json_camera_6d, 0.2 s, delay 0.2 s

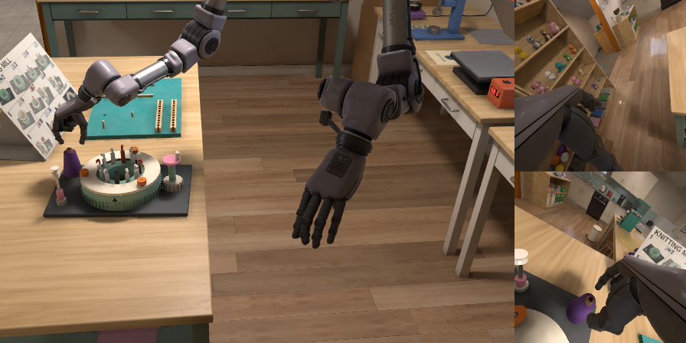R -536 -93 1605, -5 87 49, -100 -8 3, 26, tips 15 18 124, 23 75 126, 5 43 74, -11 40 65, -27 38 59. L 113 86 1005, -3 84 55, 62 -41 66, 96, tips 15 12 123, 26 -105 124, 5 -106 125, -16 -106 122, -40 -102 103. Base. Camera 947, 3 -84 -55
{"right": {"position": [-0.536, -0.093, 1.605], "rotation": [-0.061, 0.489, -0.870, -0.997, -0.076, 0.027], "gripper": 0.026, "thumb": [0.015, 0.018, 0.124], "index": [0.023, 0.075, 0.126], "middle": [0.005, 0.043, 0.074], "ring": [-0.011, 0.040, 0.065], "little": [-0.027, 0.038, 0.059]}, "left": {"position": [0.113, 0.086, 1.005], "rotation": [-0.782, -0.361, 0.508, 0.623, -0.414, 0.664], "gripper": 0.096, "thumb": [0.015, 0.012, 0.123], "index": [0.026, -0.105, 0.124], "middle": [0.005, -0.106, 0.125], "ring": [-0.016, -0.106, 0.122], "little": [-0.040, -0.102, 0.103]}, "base": [0.000, 0.000, 0.000]}

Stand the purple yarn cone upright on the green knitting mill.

{"right": {"position": [-0.444, -0.164, 1.595], "rotation": [-0.060, 0.491, -0.869, -0.997, -0.072, 0.029], "gripper": 0.039, "thumb": [0.015, 0.010, 0.124], "index": [0.024, 0.083, 0.126], "middle": [0.005, 0.044, 0.074], "ring": [-0.011, 0.040, 0.065], "little": [-0.027, 0.038, 0.059]}, "left": {"position": [0.114, 0.086, 1.005], "rotation": [-0.782, -0.360, 0.509, 0.622, -0.414, 0.664], "gripper": 0.096, "thumb": [0.015, 0.012, 0.123], "index": [0.026, -0.105, 0.124], "middle": [0.005, -0.106, 0.125], "ring": [-0.016, -0.106, 0.122], "little": [-0.040, -0.102, 0.103]}, "base": [0.000, 0.000, 0.000]}
